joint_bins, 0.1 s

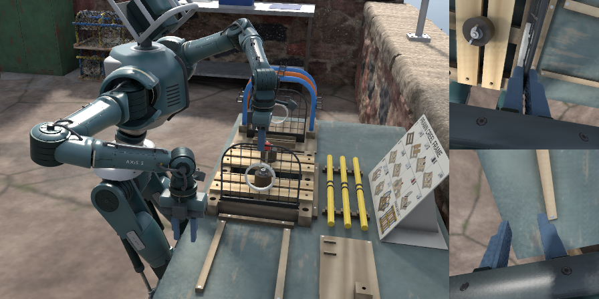R joints 91 108 -103 125 82 -80 -71, 264 -463 121, 2 0 -100, 100 -4 2, 34. L joints 117 -13 -113 70 125 -75 72, 421 -136 238, 1 0 -100, -2 -100 0, 5. Torso joints 400. Base. Camera 512 -1406 826, -14 89 -43, 99 17 2

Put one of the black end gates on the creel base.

128 128 128 128 128 128 128 78 127 128 128 128 127 129 128 1 128 128 128 128
